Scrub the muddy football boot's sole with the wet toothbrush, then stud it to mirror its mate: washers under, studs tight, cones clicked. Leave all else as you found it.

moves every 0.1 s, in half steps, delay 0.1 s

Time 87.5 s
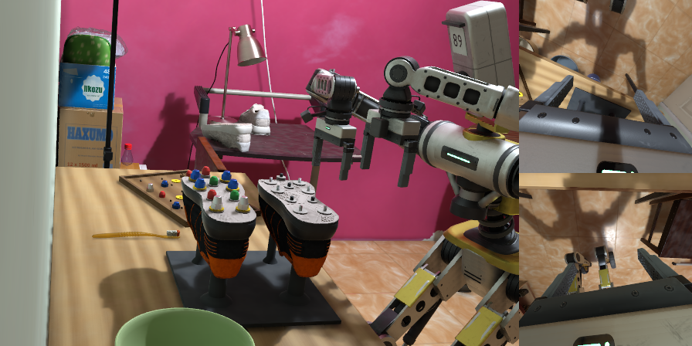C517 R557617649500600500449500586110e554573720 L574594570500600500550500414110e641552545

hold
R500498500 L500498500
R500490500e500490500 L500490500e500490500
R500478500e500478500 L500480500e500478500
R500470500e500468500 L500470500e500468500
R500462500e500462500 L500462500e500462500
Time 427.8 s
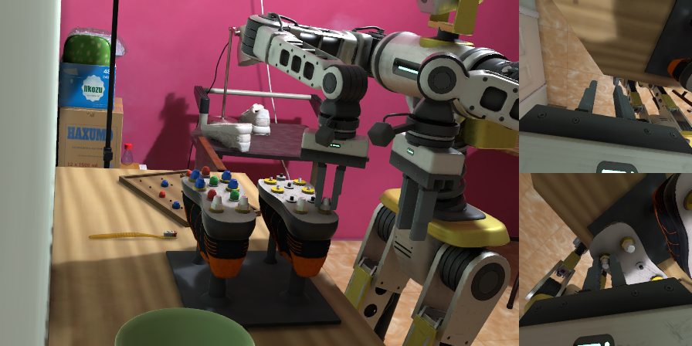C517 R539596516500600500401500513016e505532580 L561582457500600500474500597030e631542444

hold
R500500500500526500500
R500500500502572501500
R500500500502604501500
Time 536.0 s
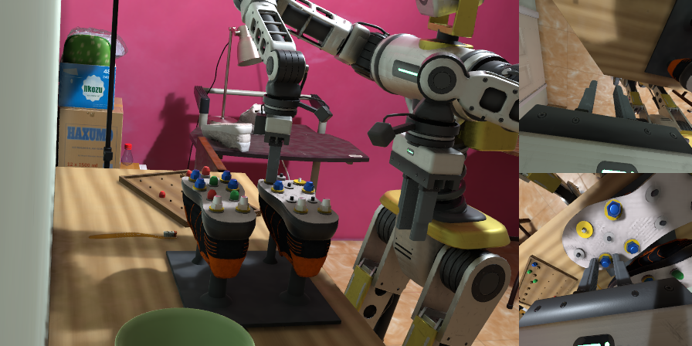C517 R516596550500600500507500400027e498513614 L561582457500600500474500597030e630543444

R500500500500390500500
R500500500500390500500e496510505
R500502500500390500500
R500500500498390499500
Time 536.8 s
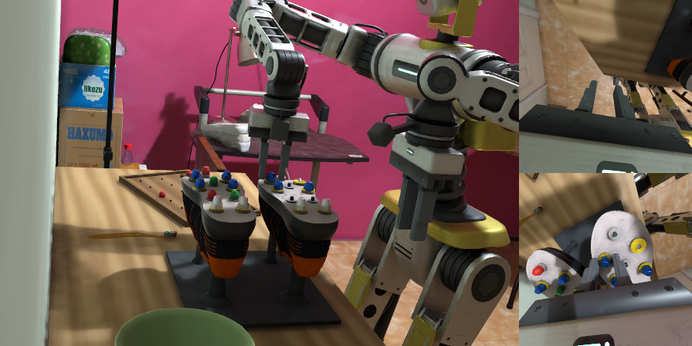C517 R516596551500600500599500517027e496519617 L561582457500600500474500597030e630543444

R500500500500390500500
R500500500500390500500e498504504
R500500500500390500500
R500500500500388500500
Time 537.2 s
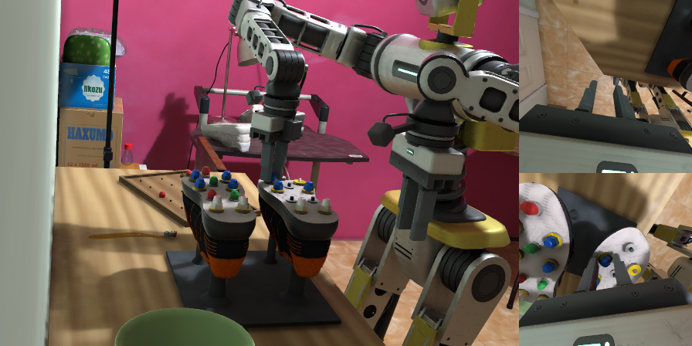C517 R516596551500600500554500584027e496521617 L561582457500600500474500597030e630543444

R500500500500390500500
R500500500500408500500
R500500500500450500500
hold
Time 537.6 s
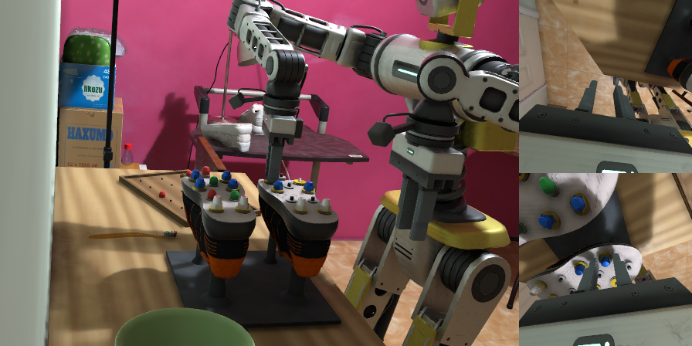C517 R516596551500600500484500599027e495524618 L561582457500600500474500597030e630543444

R500500500500498500500
Re502494496
hold
hold
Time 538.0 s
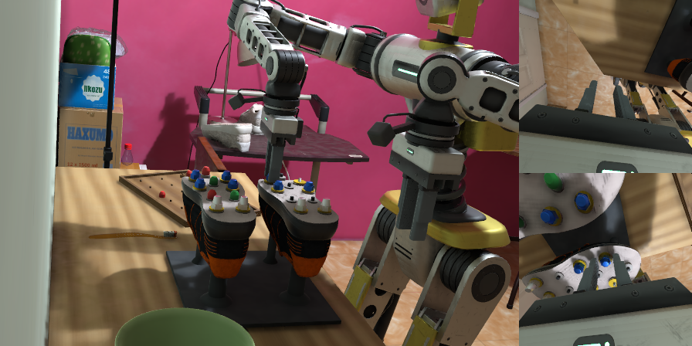C517 R516596551500600500481500598027e495523618 L561582457500600500474500597030e630543444

R500500500500500500473
hold
hold
hold
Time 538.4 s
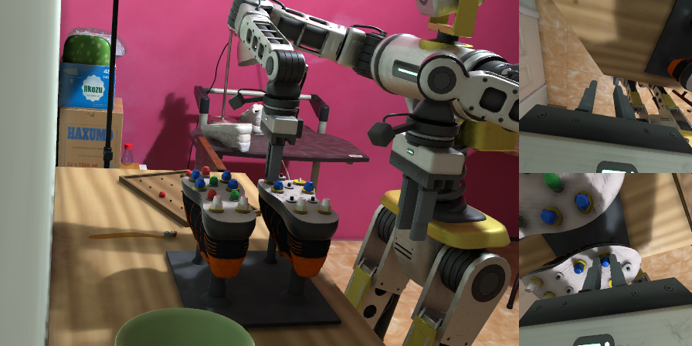C517 R516596551500600500481500598016e495523617 L561582457500600500474500597030e630543444

R500500500500520500500
R498500499500564500500
R498500499499600502500
R498500499499612502500e503486497
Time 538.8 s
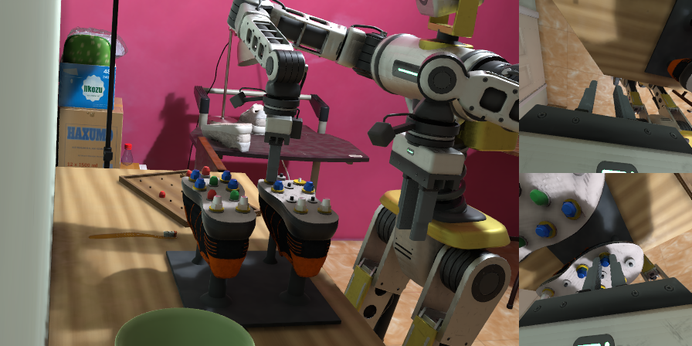C517 R516596550500600500513500599016e496523617 L561582457500600500474500597030e630543444

R498500499500614500500
R497500501500616500500
R497500501500616500500
R497500501500614500500e504486495
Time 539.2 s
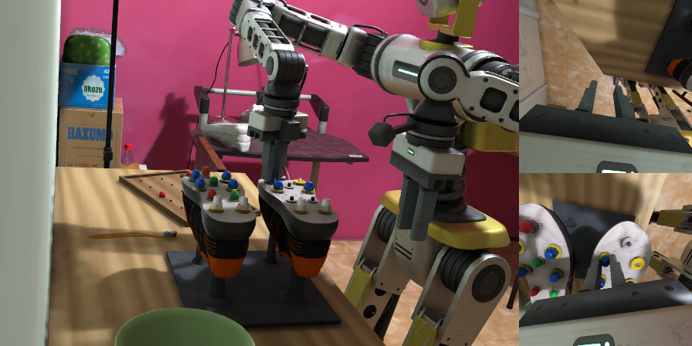C517 R516596550500600500584500554016e496521617 L561582457500600500474500597030e630543444

R497500501500614500500
R499500502502616501500
R499500502502616501500
R499500502500616500500e504484495
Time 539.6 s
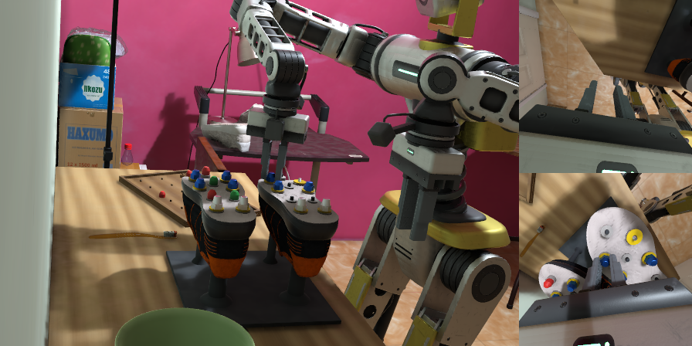C517 R516596550500600500595500470016e497518616 L561582457500600500474500597030e630543444

R499500502500614500500
R499500502500614500500
R499500502500616500500
R499502502500616500500e507482494
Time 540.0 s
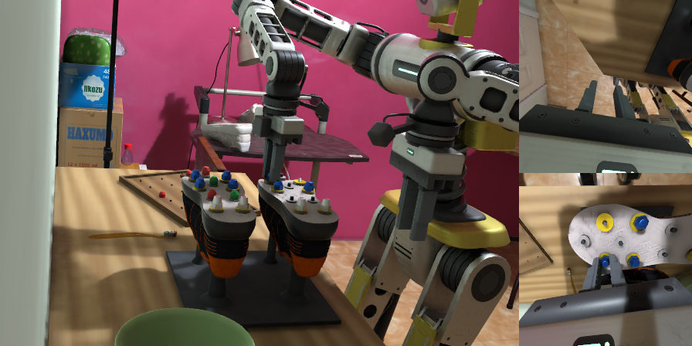C517 R516596550500600500538500408016e497516616 L561582457500600500474500597030e630543444

R499502502501616498500
R501502503501616498500
R501502503502600501500
R500502500502556501500
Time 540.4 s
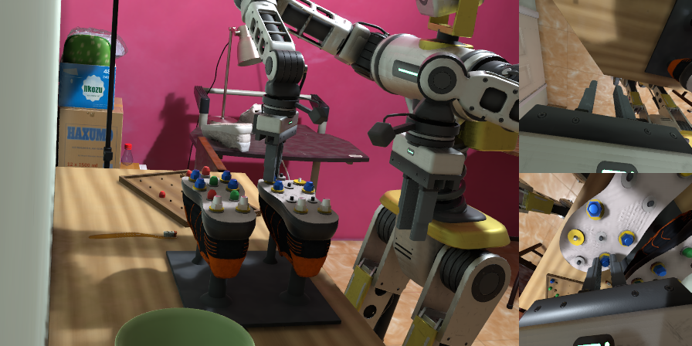C517 R516596551500600499457499410017e499512615 L561582457500600500474500597030e630543444

R500500500501520498500
hold
hold
R499500502500502500510
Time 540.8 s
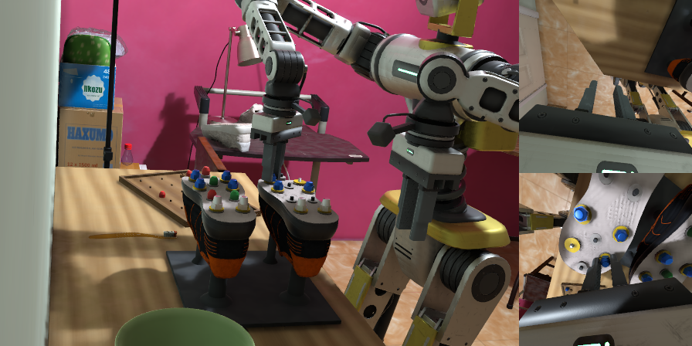C517 R516596551500600500443500418017e499512614 L561582457500600500474500597030e630543444

R499500502500502500509
R500500500
hold
R500490500
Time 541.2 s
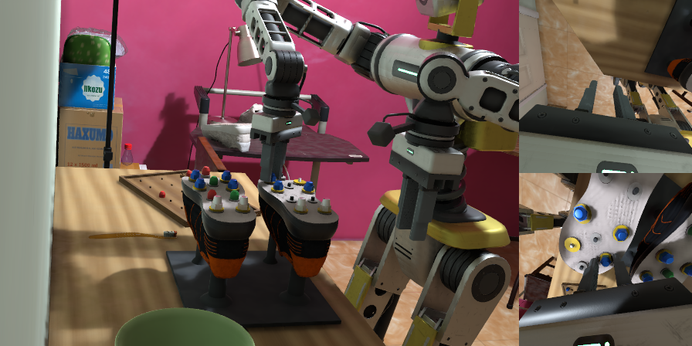C517 R516596551500600500443500418026e499512615 L561582457500600500474500597030e630543444

R500466500
R498446514500492500500
R495442546500474500500
R493456577500460500500e515486587
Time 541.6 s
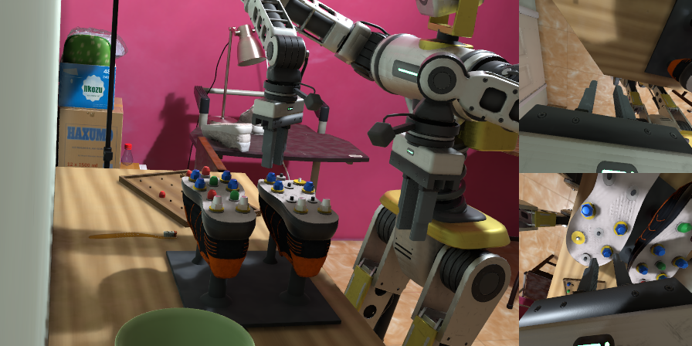C517 R515588553500600500447500415026e500509618 L561582457500600500474500597030e630543444

R490490598500454500500e516504605
R490524604502452501500
R489548600502452501500
R490560594500452500500
